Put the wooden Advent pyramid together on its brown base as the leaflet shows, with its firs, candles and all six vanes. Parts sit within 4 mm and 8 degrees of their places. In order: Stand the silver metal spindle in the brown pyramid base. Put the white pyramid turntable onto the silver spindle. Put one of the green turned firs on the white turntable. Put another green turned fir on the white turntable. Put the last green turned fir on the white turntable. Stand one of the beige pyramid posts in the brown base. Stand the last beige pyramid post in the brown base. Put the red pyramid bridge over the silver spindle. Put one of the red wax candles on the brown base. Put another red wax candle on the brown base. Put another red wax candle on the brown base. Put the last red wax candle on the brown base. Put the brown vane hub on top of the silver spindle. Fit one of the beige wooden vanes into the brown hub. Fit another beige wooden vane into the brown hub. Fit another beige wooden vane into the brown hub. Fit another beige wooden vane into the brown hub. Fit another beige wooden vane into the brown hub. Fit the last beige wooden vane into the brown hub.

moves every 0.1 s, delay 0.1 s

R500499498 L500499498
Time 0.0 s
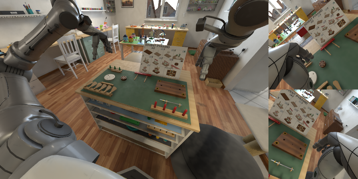C542 R567546333500600500548500588104t509490633i525612635m507613635r489613631e624514261 L453546380500600500452500412104t509510633i525388635m507387635r489387631e375545325

R500497498 L500497498
R500492499e500494501 L500491498e501493501
R501485499e500486501 L500484498e501485501
R501478498e500480501 L501478498e501479501
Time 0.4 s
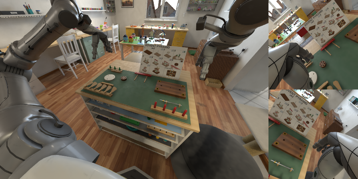C542 R567545333500600500548500588104t509490633i525612635m507613635r489613631e624515261 L453545380500600500453500412104t509510633i525388635m507387635r489387631e375545324

R501473497e499478501 L501473498e502476502
R500474498e499478501 L500473498e502476502
R500476499e499479501 L500476498e501478501
R500479499e500481501 L500479499e501480501
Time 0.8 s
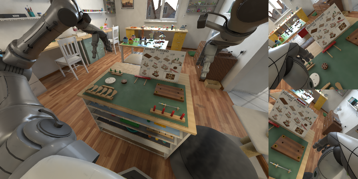C541 R567544333500600500548500588104t509490633i525612635m507613635r489613631e624515261 L453544380500600500452500412104t509510633i525388635m507387635r489387631e375545325

R500480499e500482501 L500480499e501481501
R501480498e500482501 L500480498e501481501
R501480498e500481501 L500480498e501481501
R500479498e500480501 L501478498e501480502
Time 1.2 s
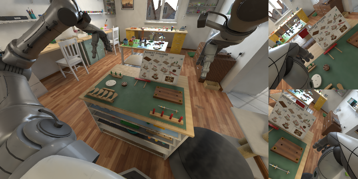C542 R567544333500600500548500588104t509490633i525612635m507613635r489613631e624514261 L453544380500600500452500412104t509510633i525388635m507387635r489387631e375544324

R500479498e500480501 L501478498e501480502
R500479498e500481501 L500479498e501480501
R501483499e501484501 L500483498e500483501
R501489499e501488502 L500489498e500489501
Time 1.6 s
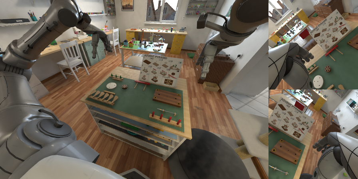C541 R567544333500600500548500588104t509490633i525612635m507613635r489613631e624514261 L453544380500600500453500412104t509510633i525388635m507387635r489387631e375545325

hold
hold
hold
hold
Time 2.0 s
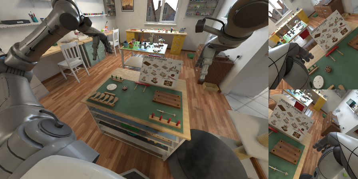C542 R567546333500600500548500588104t509490633i525612635m507613635r489613631e624515261 L453546380500600500452500412104t509510633i525388635m507387635r489387631e375545324

hold
B501503498
B506512492
B513525484
B519538477
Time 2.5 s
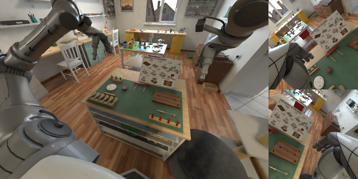C541 R567546333500600500548500588104t509490633i525612635m507613635r489613631e624515263 L453546380500600500453500412104t509510633i525388635m507387635r489387631e374545326

B523546472
R496500502 B525550469
B525549469
B522544472
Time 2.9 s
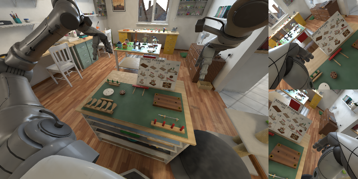C542 R567547333500600500548500588104t509490633i525612635m507613635r489613631e625515261 L453547380500600499453500412104t509510633i525388635m507387635r489387631e375545324

B517534479
B510520487
hold
hold
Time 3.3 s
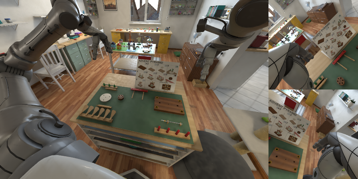C542 R567546332500600499548500588104t509490633i525612635m507613635r489613631e626514259 L453547379500600499452499412104t509510633i525388635m507387635r489387631e376545323

hold
hold
hold
hold
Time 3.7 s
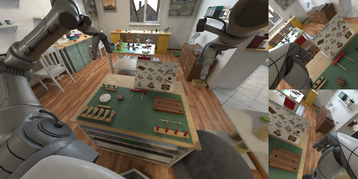C541 R567546333500600500548500588104t509490633i525612635m507613635r489613631e624515262 L453546380500600500452500412104t509510633i525388635m507387635r489387631e374545325

hold
hold
hold
hold
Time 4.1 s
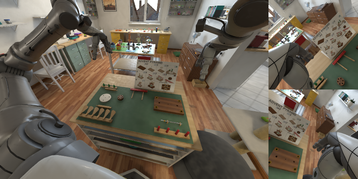C542 R567546333500600500548500588104t509490633i525612635m507613635r489613631e624514261 L453546380500600500452500412104t509510633i525388635m507387635r489387631e375545324

hold
Ri498500500m499486499r500495501
Ri495500500m498458489r499471498
Ri493500500m499440463r499437474
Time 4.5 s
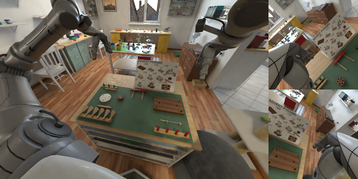C542 R567546333500600500548500588104t509490633i524612635m506609635r489612632e624515261 L453546380500600500452500412104t509510633i525388635m507387635r489387631e375545324

Ri494500499m501453449r501439447
Rm502478459r505467447
Rm501495481r502494470
Rm501499494r499498491
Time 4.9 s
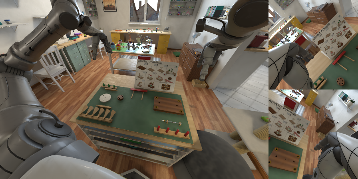C541 R567546333500600500548500588072t509490633i517609635m506548586r490544584e624514261 L453546380500600500452500412104t509510633i525388635m507387635r489387631e375545324

Rm500500498r500499495
hold
R498501497500500502500
R494505495499501506500
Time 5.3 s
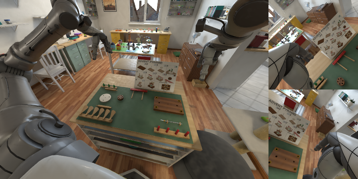C542 R567546333500600500548500588071t509490633i517608636m507547580r489543572e624514261 L453546380500600500453500412104t509510633i525388635m507387635r489387631e375545324

R489510493498502511500
R483513490497504516500e505513500
R478515486495505521500e506515499
R473515482492507526500e508521499
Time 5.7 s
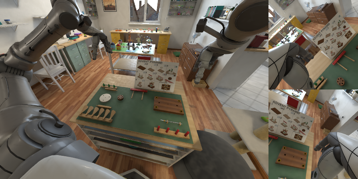C542 R561550331485599497550510586071t509490633i517608636m507547580r489543571e626518261 L453546380500600500452500412104t509510633i525388635m507387635r489387631e375545324

R469514479489510531500e510527499
R465511475486513535500e511530497
R464506472482516538500e511535496
R465499470476519541500e511538494
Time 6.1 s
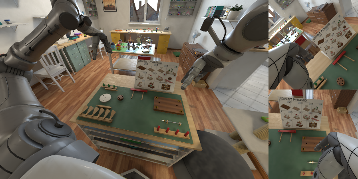C542 R546556322445583490550543575071t509490633i517608636m507547580r489543571e630528260 L453546380500600500452500412104t509510633i525388635m507387635r489387631e375545324

R467490470470521544500e512542491
R472481472465523545500e512544488
R479471477458525546500e511546485
R485459487452526549500e508545486
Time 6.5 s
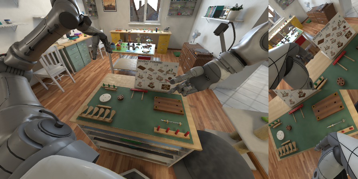C542 R530550311405530491525591534071t509490633i517608636m507547580r489543571e635544257 L453546380500600500452500412104t509510633i525388635m507387635r489387631e375545324

R492448502449526552500e506542486
R501443518450525551500e503536489
R512448531450523549500e500532493
R522458539449521548500e499531494
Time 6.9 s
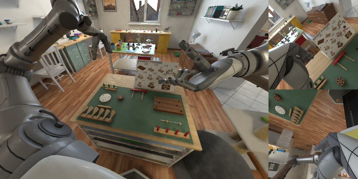C541 R526528313412466533456584469071t509490633i517608636m507547580r489543571e637559251 L453546380500600500452500412104t509510633i525388635m507387635r489387631e374545324

R532473544447520548500e498530494
R540489547445518547500
R545507547444516547500
R545524544443515546500
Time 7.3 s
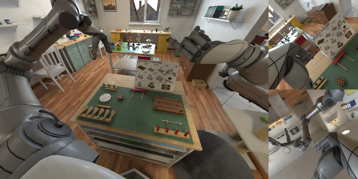C541 R540515334456468584411500454071t509490633i517608636m507547580r489543571e637568248 L453546380500600500452500412104t509510633i525388635m507387635r489387631e375545324

R541541538444514544500
R537554531446514542500
R532563522447514540500e495526492
R526568512449515537500
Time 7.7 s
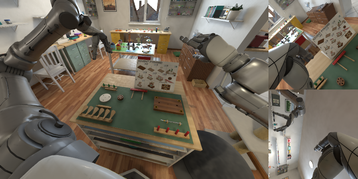C541 R558533352478526594434425505071t509490633i517608636m507547580r489543571e637577244 L453546380500600500453500412104t509510633i525388635m507387635r489387631e375545324

R519572503451515533500
R513571494455514529500e496517493
R509567487458514525500e496516493
R505560481462513520500e497512494
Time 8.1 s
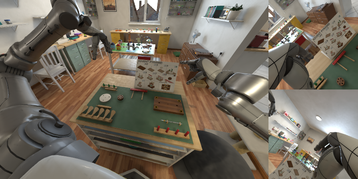C541 R566565353468571563482430569071t509490633i517608636m507547580r489543571e635586241 L453546380500600500452500412104t509510633i525388635m507387635r489387631e375545324

R502553478465512516500e498509496
R501545477470511513500e498507497
R500537478474509510500e498506497
R499530480479507507500e498504499
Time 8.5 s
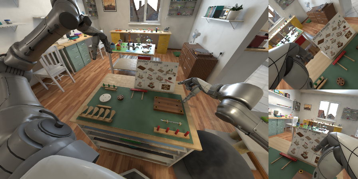C541 R567589344454584530511472595071t509490633i517608636m507547580r489543571e634592237 L453546380500600500452500412104t509510633i525388635m507387635r489387631e375545324

R499522483484505505500e499502499
R500515487489504503500e500501499
R500507492494502501500e500500501
R500502496497501500500
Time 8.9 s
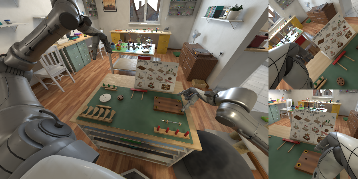C541 R566600336448584513521497598071t509490633i517608636m507547580r489543571e633594236 L453546380500600500453500412104t509510633i525388635m507387635r489387631e375545324

hold
hold
hold
hold
hold
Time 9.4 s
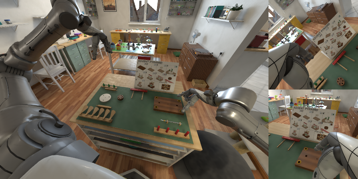C541 R566601336448585512522500598071t509490633i517608636m507547580r489543571e633594236 L453546380500600500453500412104t509510633i525388635m507387635r489387631e375545325

R501499497
hold
hold
hold
R500505498t501505501i499500500
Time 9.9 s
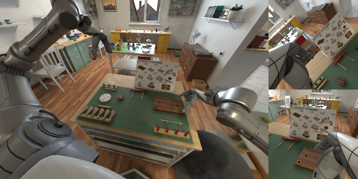C541 R566601335448585512522500598071t509490633i517608636m507547580r489543571e633594236 L453546380500600500452500412104t509510633i525388635m507387635r489387631e375545325

R500513497t501509501i499496500
R500526496t502511501i500493500
R499536496t502510500i500491499
R500544497t501509499i500491499
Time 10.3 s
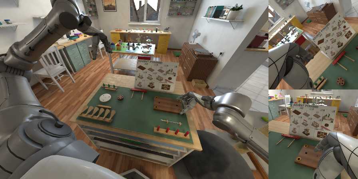C541 R566609335448585511522500598058t510500634i516601636m507547580r489543571e632597234 L453546380500600500452500412104t509510633i525388635m507387635r489387631e375545324

R500548497t502509500i500491500
R500549497t502510500i500490500
R499549496t502511500i500489500
R499545497t502510500i500489500
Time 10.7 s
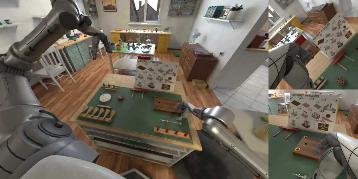C541 R566632334448585511522500598037t513514634i516587635m507547580r489543571e626611225 L453546380500600500452500412104t509510633i525388635m507387635r489387631e375545325

R500540497501500500500t501509500i500489500
R500529498t501508500i500489500
R500518498t501507500i500489500
R501509499500500500500t501508500
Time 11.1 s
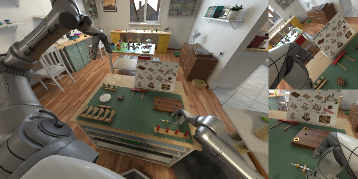C541 R565645333448585511521500598022t514523634i516575636m507547580r489543571e622616222 L453546380500600500452500412104t509510633i525388635m507387635r489387631e375545325

R501503499t501509500i500494500
Rt500502500i501495499
Rt501514496i503482494m500500498r500500498
Rt500501500i500499500m500500501r501500500
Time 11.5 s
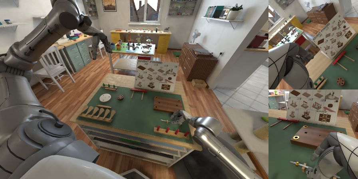C541 R566647333448585511521500598010t515531634i517567635m507547580r489543571e621617221 L453546380500600500453500412104t509510633i525388635m507387635r489387631e375545325

Rt500502501m500500501r500500501
Rt499499501i499504502m500500501r500500501
R500502499t501516495i502485494m500500497r499500498
R500508500t500501500i499502500m500500499r499500500
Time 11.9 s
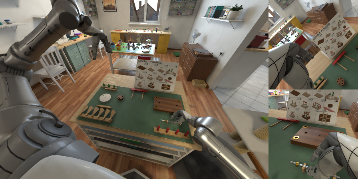C541 R566647333448585511521500598004t516535634i517564635m507547580r489543571e621617221 L453546380500600500452500412104t509510633i525388635m507387635r489387631e375545325

R500513500t499496501i499507502m500500501r500500501
R500515500
R499512499
hold
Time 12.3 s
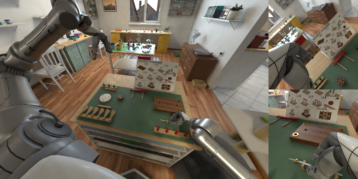C541 R566652334448585511521500598006t516535634i517566635m507547581r489543572e620619221 L453546380500600500453500412104t509510633i525388635m507387635r489387631e375545325

hold
hold
Rt500503500i500497500
Rt501504500i501495500
Ri501495500
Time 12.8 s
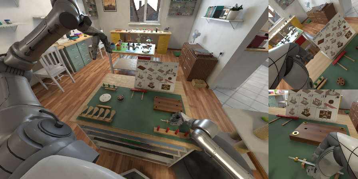C541 R565653334448585511521500598006t516535634i517566636m507547581r489543572e619620220 L453546380500600500452500412104t509510633i525388635m507387635r489387631e375545325

Rt501503500i501495500
Rt500503500i500495500
Rt500503501i500495500
Rt500503501
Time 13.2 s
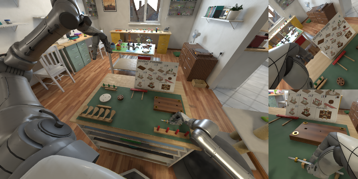C541 R565653334448585511521500598000t517539634i518560636m507547581r489543572e619620220 L453546380500600500452500412104t509510633i525388635m507387635r489387631e375545325

Rt500502499i501496498m500500499r500500499
Rt500507497i501492497m500500497r500500497
Rt501511495i502488495m500500496
R501497499t501511496i502489496r500500497
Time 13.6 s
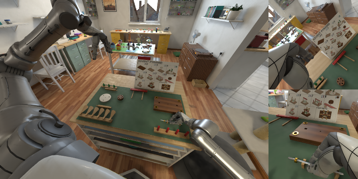C541 R565653334448585511521500598000t517540634i518558636m507547579r489544571e619620220 L453546380500600500452500412104t509510633i525388635m507387635r489387631e375545325

R501491499t501511496i502488496m500500497r500500497
R500486498t501511497m500500497r500500497
R500485498t500507498i501492497m500500497r500500497
R500487499t500504499i501495499m500500497r500501497
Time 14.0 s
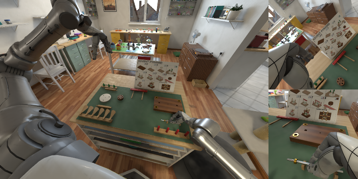C541 R565650334448585511521500598000t517540634i518557636m507547575r489544567e620619221 L453546380500600500452500412104t509510633i525388635m507387635r489387631e375545325

Rt500505499i501496499m500500497
hold
Rt500505498r500501500
hold
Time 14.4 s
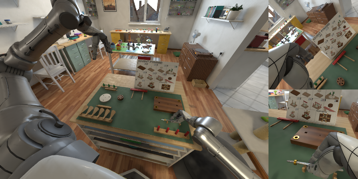C541 R565647334448585511521500598000t517540634i518557636m507547571r489545564e621618221 L453546380500600500453500412104t509510633i525388635m507387635r489387631e375545325

R500495500500500499500
R500489502500499497500
R500483507500499491500
R499479513499499483500
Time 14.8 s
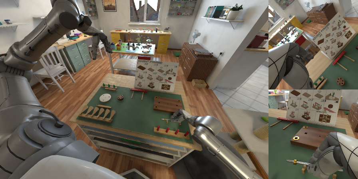C541 R565645334450586511521500598000t517540634i518558636m507547571r489545564e621617223 L453546380500600500452500412104t509510633i525388635m507387635r489387631e375545325

R498477519499498476500t500506499i500494498m500500501e501479546
R498478522499497472500t501507498i501493497e498475552
R498479523499497470500t501508498i501492497m500501499r500500499e493474554
R498480524500498470500t501510497i502491497m500501498r500501498e488474554
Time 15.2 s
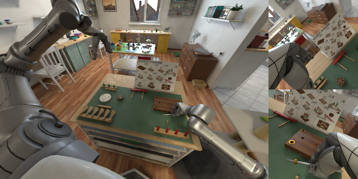C541 R566637342479597509517495598000t517540634i518557636m507547572r489545564e621609240 L453546380500600500453500412104t509510633i525388635m507387635r489387631e375545324

R498483524500498470500t501511497i502490497m500500497r500501497
R498485525499497470500t501511497i502489496m500500498
R498487526499497470500t501511496m500500498
R498489527499497470500t501511496m500501499
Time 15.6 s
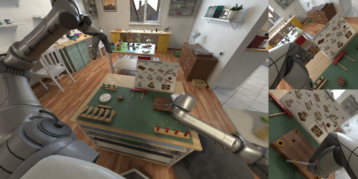C542 R568630353522597507510490599000t517541634i518557636m507548569r489546561e616598261 L453546380500600500453500412104t509510633i525388635m507387635r489387631e375545324

R498492527499497470500t501511496r500500499
R499494527500498470500e470478536
R500500528500498471500e468482532
R500509528499497473500e467489526
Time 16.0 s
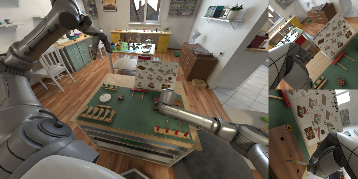C542 R569626365562578507502489599000t517541634i518557636m507549568r489546560e604589278 L453546380500600500453500412104t509510633i525388635m507387635r489387631e375545324

R501514522500497480500e471498518
R501514511501498489500e482503508
R501513501
R501509498t501509497i501491496
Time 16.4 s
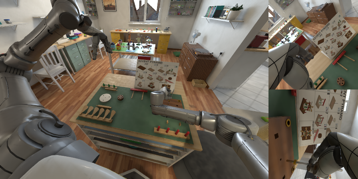C542 R570630374582556508497490599000t517541634i518557636m507549568r489546560e594587286 L453547380500600500453500412104t509510633i525388635m507387635r489387631e375545324

Rt501505498i501494498
Rt500504499i500496499m500499501r500500502
Rm500499502r500499503
R500499499500500500500m500499503
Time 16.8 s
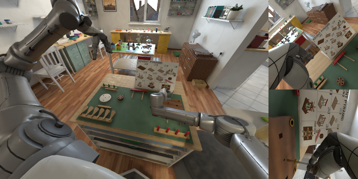C542 R570632375582556509496490599000t517540634i518558636m507549568r489546560e593588286 L453546380500600500452500412104t509510633i525388635m507387635r489387631e375545324

R500499498i501495498r500499502
R500501498500500499500
R500504498501500498500
R500505499501500498500
